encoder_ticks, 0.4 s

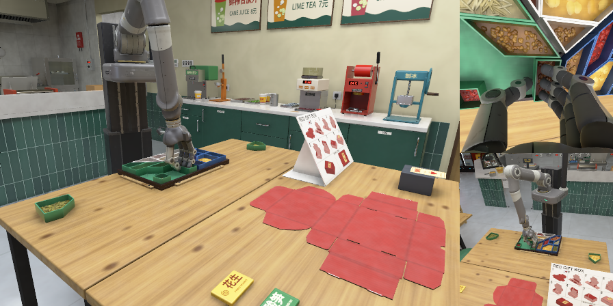R joints 6 61 10 124 -51 -2 -60, 408 74 50, -6 17 -98, -33 93 18, 13, tips 0 -19 175, 30 17 178, 0 17 178, -30 17 178. Torso joints 976. Base. Camera 1491 -424 448, -79 55 -28, 56 83 2
2122,2746,2161,3456,1469,2029,1371,13,0,-19,175,30,17,178,0,17,178,-30,17,178,976,0,0,2048

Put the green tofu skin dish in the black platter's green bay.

2140,2707,2187,3482,1460,2058,1364,16,0,-20,175,30,19,178,0,19,178,-30,19,178,976,0,0,2048
